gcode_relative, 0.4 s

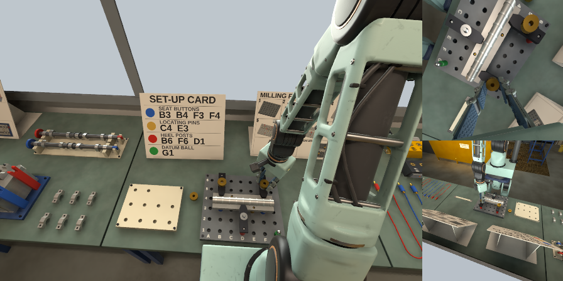R 358 -41 109, 1 0 -100, 70 71 1, 33. Base. Camera -4 139 785, 63 4 -77, 6 -100 0

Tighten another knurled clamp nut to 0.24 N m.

G91 G1 X0.0 Y0.0 Z0.0 A0.0 B0.0 C-15.4 S25.0
